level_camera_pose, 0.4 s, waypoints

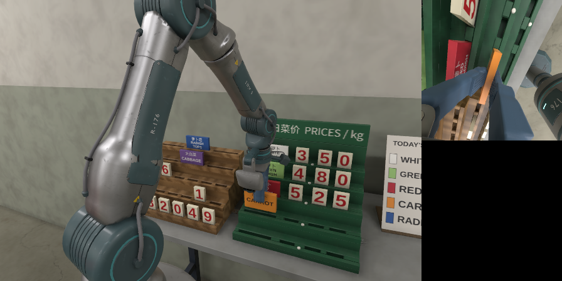R 124 463 723, 3 100 6, -44 6 -90, 11. Base. Camera 593, -2 35 94, 100 6 0
R531616431503600506456506410011 B500500500

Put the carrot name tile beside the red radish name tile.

R531617431503600506456507410000
